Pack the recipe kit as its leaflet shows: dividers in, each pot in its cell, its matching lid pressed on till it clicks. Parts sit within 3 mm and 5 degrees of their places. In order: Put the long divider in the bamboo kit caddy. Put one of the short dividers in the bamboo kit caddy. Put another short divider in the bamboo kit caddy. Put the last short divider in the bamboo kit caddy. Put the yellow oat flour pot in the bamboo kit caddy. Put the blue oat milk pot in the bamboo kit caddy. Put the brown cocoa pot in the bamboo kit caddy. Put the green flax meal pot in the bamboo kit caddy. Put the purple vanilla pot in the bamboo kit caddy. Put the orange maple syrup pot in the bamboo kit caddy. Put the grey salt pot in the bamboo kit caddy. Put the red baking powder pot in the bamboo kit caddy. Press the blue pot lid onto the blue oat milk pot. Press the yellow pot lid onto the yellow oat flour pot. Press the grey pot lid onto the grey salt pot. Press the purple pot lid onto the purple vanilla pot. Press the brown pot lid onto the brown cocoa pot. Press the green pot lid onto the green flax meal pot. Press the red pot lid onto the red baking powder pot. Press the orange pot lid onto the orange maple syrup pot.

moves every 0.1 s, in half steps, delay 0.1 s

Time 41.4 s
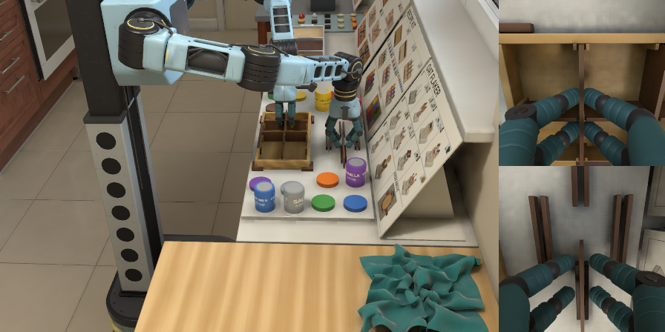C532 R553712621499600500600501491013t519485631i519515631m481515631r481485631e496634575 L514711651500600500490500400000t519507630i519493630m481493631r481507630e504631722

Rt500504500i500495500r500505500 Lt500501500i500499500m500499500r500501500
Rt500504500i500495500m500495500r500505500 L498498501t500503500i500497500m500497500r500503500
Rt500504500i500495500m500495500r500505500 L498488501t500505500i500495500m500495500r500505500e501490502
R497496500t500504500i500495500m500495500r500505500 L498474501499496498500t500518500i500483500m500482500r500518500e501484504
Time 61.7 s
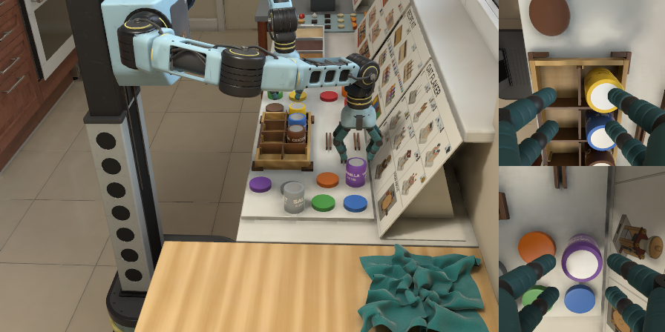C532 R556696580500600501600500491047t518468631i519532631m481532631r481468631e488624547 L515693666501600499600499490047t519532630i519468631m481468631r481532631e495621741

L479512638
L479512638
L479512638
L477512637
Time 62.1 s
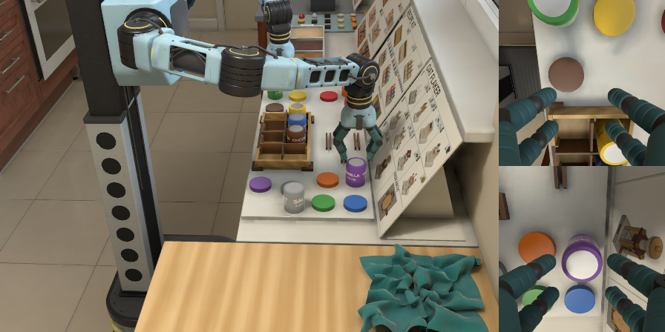C532 R556696580500600500600500491047t518468631i519532631m481532631r481468631e488624547 L512694688501600499600499490047t519532630i519468631m481468631r481532631e477622758

L479510623
L481508603
L487506568
hold
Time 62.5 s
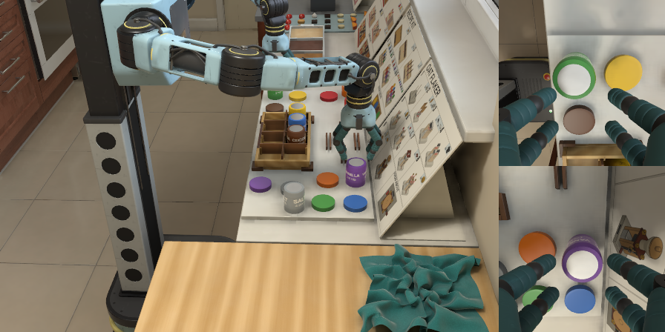C532 R556696580500600500600500491047t518468631i519532631m481532631r481468631e488624547 L509696706501600499600499490047t519532630i519468631m481468631r481532631e463622765

hold
hold
hold
hold
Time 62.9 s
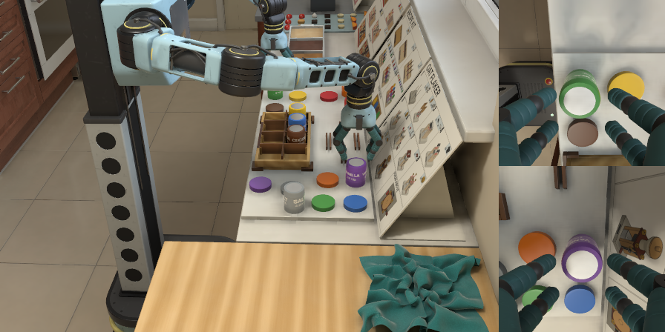C532 R556696580500600500600500491047t518468631i519532631m481532631r481468631e488624547 L508697711500600500600500490047t519532630i519468631m481468631r481532631e459622766

L494500499
L493506498502498499500
L493522498
L496538498
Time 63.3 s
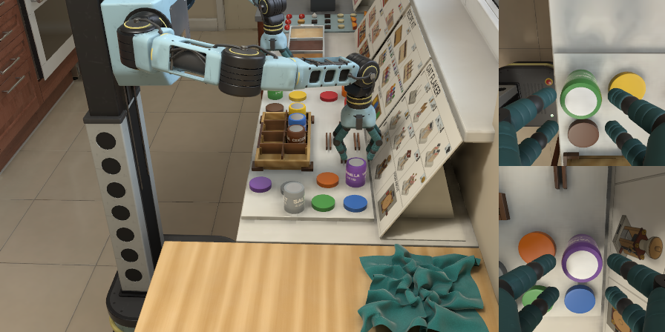C532 R556696580500600500600500491047t518468631i519532631m481532631r481468631e488624547 L508697711500600500600500491047t519532630i519468631m481468631r481532631e459622767

L497544500
L498540501
L497526500
hold
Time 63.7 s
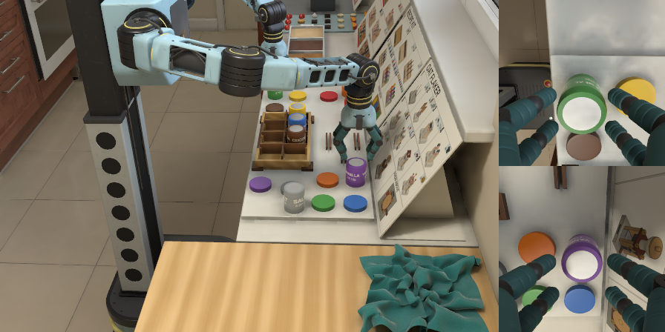C532 R556696580500600500600500491047t518468631i519532631m481532631r481468631e488624547 L508704711500600500600500491047t519532630i519468631m481468631r481532631e461624766

hold
hold
hold
L497502500498500501500t500496500i500505500m500505500r500495500
L499506498
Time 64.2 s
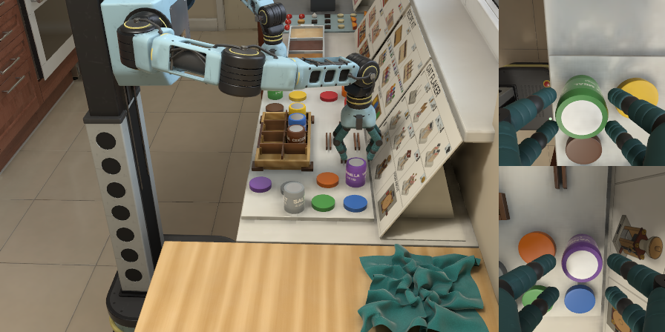C532 R556696580500600500600500491047t518468631i519532631m481532631r481468631e488624547 L508705710501600500600499491046t519531630i519469631m481469631r481531631e461624766

Lt500496500i500505500r500495500
L498500497t500496500i500505500m500504500r500495500
L496486498t500496500i500505500m500504500r500495500
L498472497t500496500i500500501m500504500r500501500
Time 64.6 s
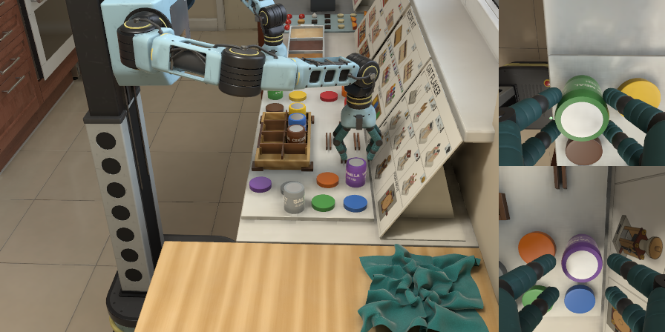C532 R556696580500600500600500491047t518468631i519532631m481532631r481468631e488624547 L508706710500600500600500491037t519527631i519474631m481473631r481527631e462624766

L500448487t500498500i500505499m500505499r500495499
L502430473t500492498i500516495m500514496r500485496
L505422441t500486496i500525491m500523492r500475492e545482486
L507428411t500485495i500524491m500524492r500475491e578478473
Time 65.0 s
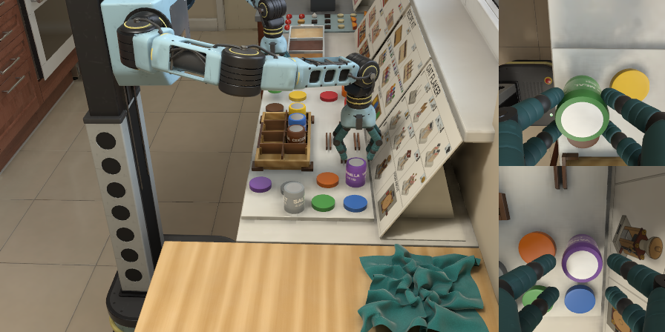C532 R556696580500600500600500491047t518468631i519532631m481532631r481468631e488624547 L508696706500600500600500491032t519525630i519476631m481475630r481526631e462622765

L510444386r500475491e606476450
L512462372e619480435
L512474366e623484417
L513480363e617484406
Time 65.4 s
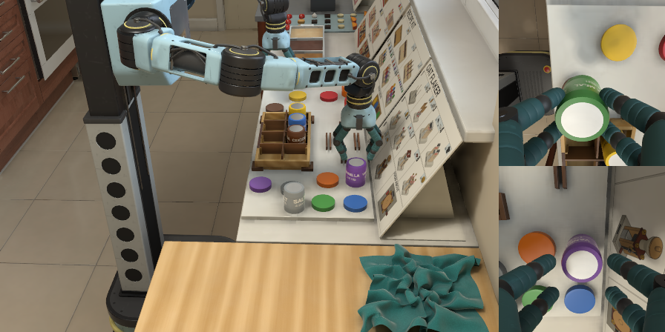C532 R556696580500600500600500491047t518468631i519532631m481532631r481468631e488624547 L510688690500600500600500491031t519524630i519477631m481476630r481525631e476620759

L510482363
L511482362
L511484362
L511482362
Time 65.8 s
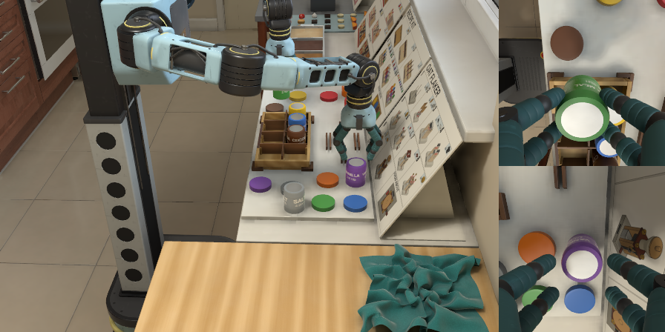C532 R556696580500600500600500491047t518468631i519532631m481532631r481468631e488624547 L513685665500600501600500491031t519524630i519477631m481476630r481525631e498617738

L510484363
L510482363
L513484363
L513484363e526494368
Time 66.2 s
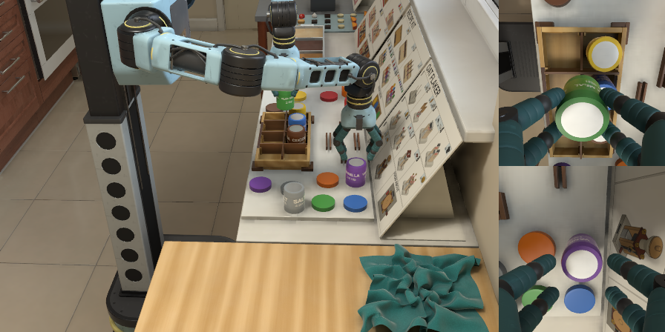C532 R556696580500600500600500491047t518468631i519532631m481532631r481468631e488624547 L515683642500600501600500491031t519524630i519477631m481476630r481525631e507617717

L513486363e516500368
L513492363e505500369
L512514372e496514374
L510542386e489530385
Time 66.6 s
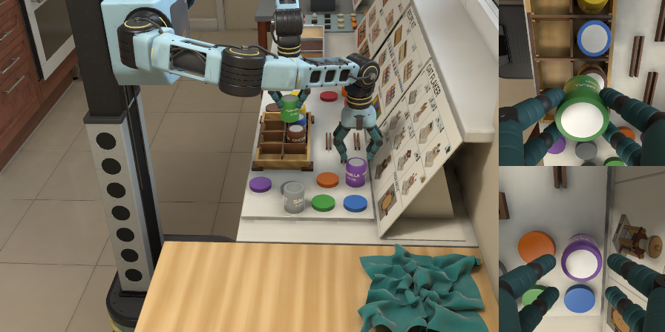C532 R556696580501600500600500491047t518468631i519532631m481532631r481468631e488624547 L517681622499600501600501491031t519524630i519477631m481476630r481525631e509617700

L508564415
L503574449
L503556478
hold
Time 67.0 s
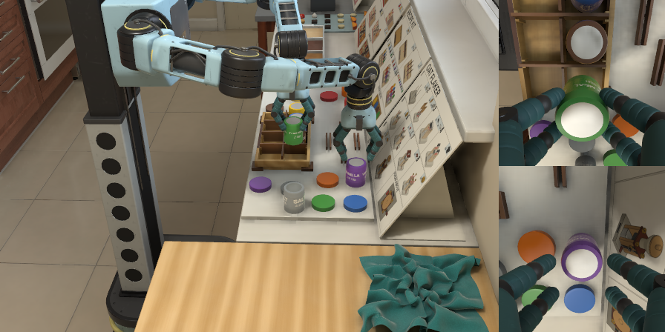C532 R556696580501600501600500491047t518468631i519532631m481532631r481468631e488624547 L518691608499600501600501491031t519524630i519477631m481476630r481525631e507622683

hold
hold
hold
hold
hold
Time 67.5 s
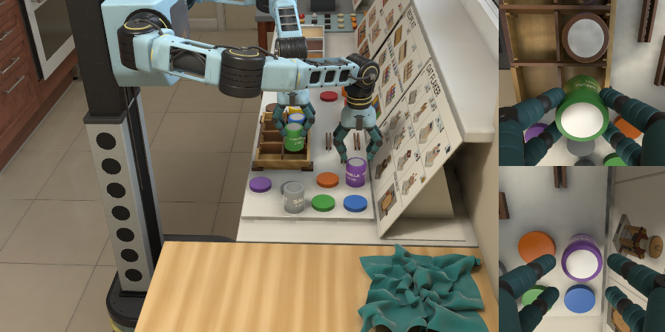C532 R556696580500600501600500491047t518468631i519532631m481532631r481468631e488624547 L518693608500600500600500491031t519524630i519477631m481476630r481525631e506624682

L498500504
L499500506
hold
hold
hold
